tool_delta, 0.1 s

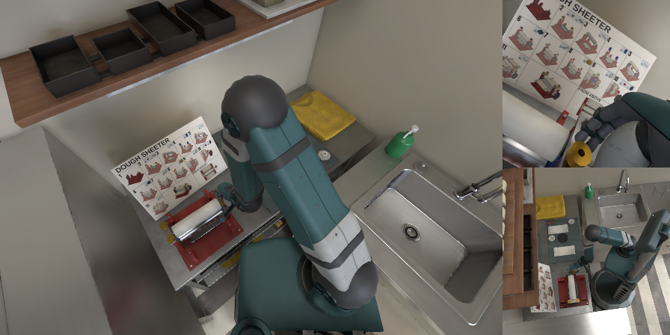R -102 789 334, -13 99 -6, -50 -2 86, 31, tips 15 24 124, 24 70 125, 6 70 125. Base. Camera 971, 0 85 53, 100 0 0

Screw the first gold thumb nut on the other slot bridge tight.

R503502498503492488501t501500500i500500500m500500500 B500500500
